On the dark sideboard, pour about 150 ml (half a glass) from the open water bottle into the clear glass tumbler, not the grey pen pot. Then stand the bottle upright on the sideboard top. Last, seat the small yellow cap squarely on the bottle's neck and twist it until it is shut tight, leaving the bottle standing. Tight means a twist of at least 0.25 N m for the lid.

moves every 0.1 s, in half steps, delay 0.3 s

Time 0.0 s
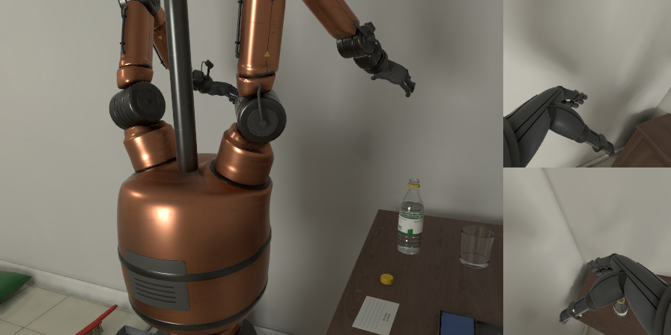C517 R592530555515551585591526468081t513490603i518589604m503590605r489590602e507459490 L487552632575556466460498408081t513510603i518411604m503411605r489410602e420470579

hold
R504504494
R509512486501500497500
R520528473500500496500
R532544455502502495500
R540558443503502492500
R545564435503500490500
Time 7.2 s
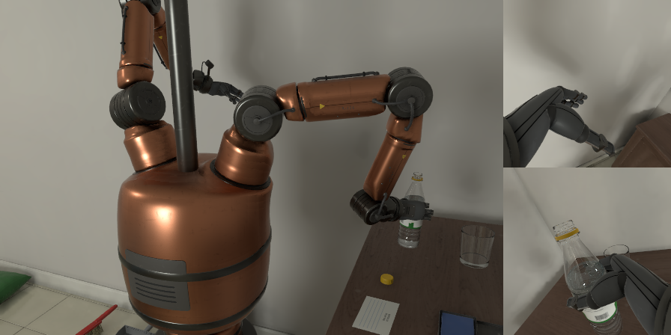C517 R609611538534532589591512461049t512508606i517573607m503568605r489571602e581525490 L487552632575556466460498408081t513510603i518411604m503411605r489410602e420470579

R520482501519514527500
R527492502519516527500
R530502501518516525500
R529512502517514526500
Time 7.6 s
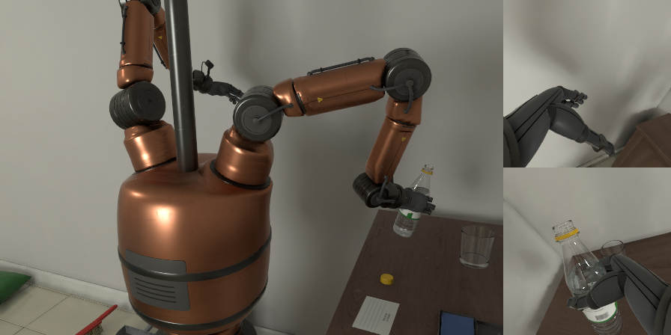C517 R612607538537527589584532456049t512508606i517573607m503568605r489571602e578516488 L487552632575556466460498408081t513510603i518411604m503411605r489410602e420470579

R526516501518514525500
R524518501519514527500
R524520501519514527500
R524520501517514528500
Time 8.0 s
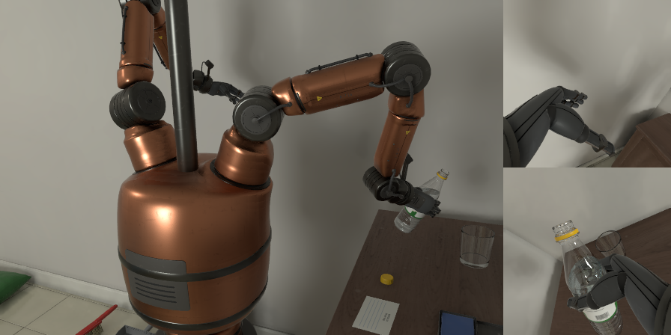C517 R618609539542522588570553453049t511509606i517573607m503568605r489571602e578515487 L487552632575556466460498408081t513510603i518411604m503411605r489410602e420470579

R524520501517516528500
R524518501518516525500t503515500m501488498r501496500
R522518502518514523500
R520516501516512524500
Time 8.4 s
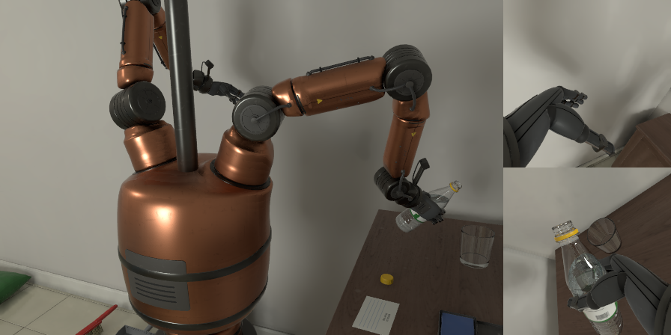C517 R624614539547519586552572455049t511509606i517573607m503568605r489571602e578517485 L487552632575556466460498408081t513510603i518411604m503411605r489410602e420470579

R515512500512510521500
R511508500510508513500r500494499
R504504500505504507500
hold
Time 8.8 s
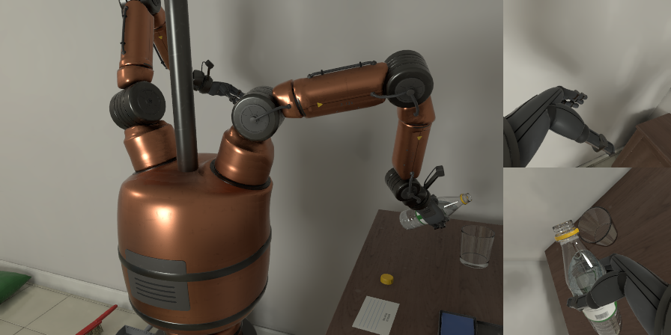C517 R628617540552518583535584460050t512509606i518573607m504569605r490572603e578520483 L487552632575556466460498408081t513510603i518411604m503411605r489410602e420470579

Rt502515499r500496500
hold
hold
hold
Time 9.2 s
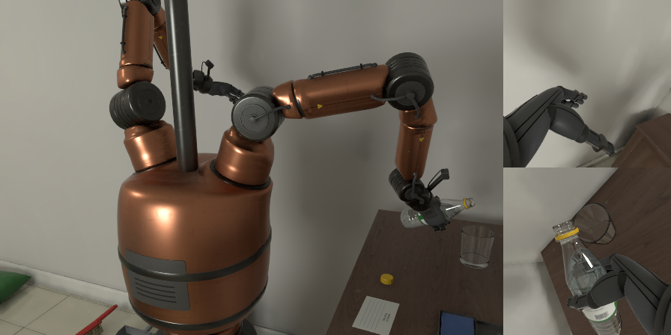C517 R629618540553518583532586461050t512509606i518573607m503569605r490571602e578521482 L487552632575556466460498408081t513510603i518411604m503411605r489410602e420470579

hold
R498496501
R498496501503500501500
hold
